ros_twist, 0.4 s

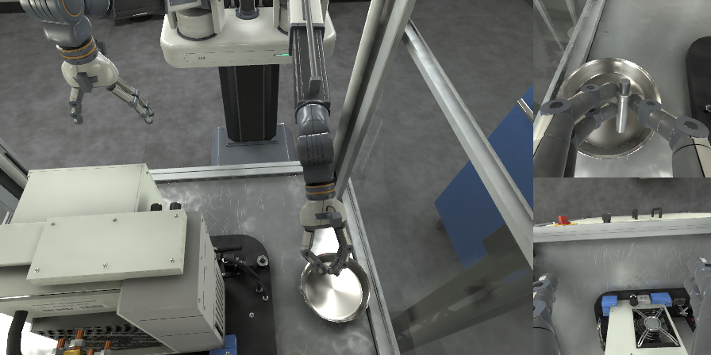R 588 -312 255, 0 0 -100, 0 100 0, 126, tips 0 -75 146, 12 74 147, -12 74 147. L 895 124 93, 76 7 -65, 9 -100 0, 8, tips 0 14 145, 12 -11 146, -12 -11 146. Camera 1120 -29 746, -58 5 -82, 8 100 1

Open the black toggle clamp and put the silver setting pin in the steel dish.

right_twist: {linear: {x: 0.000, y: 0.000, z: 0.000}, angular: {x: 0.00, y: 0.00, z: 0.00}}
right_gripper: {position: 0.126}
right_thumb: {thumb_x: 0.000, thumb_y: 0.000, thumb_z: 0.000}
right_index: {index_x: 0.000, index_y: 0.000, index_z: 0.000}
right_middle: {middle_x: 0.000, middle_y: 0.000, middle_z: 0.000}
left_twist: {linear: {x: 0.002, y: 0.007, z: -0.033}, angular: {x: -0.01, y: 0.06, z: 0.08}}
left_gripper: {position: 0.000}
left_thumb: {thumb_x: 0.000, thumb_y: 0.000, thumb_z: 0.000}
left_index: {index_x: 0.000, index_y: 0.000, index_z: 0.000}
left_middle: {middle_x: 0.000, middle_y: 0.000, middle_z: 0.000}
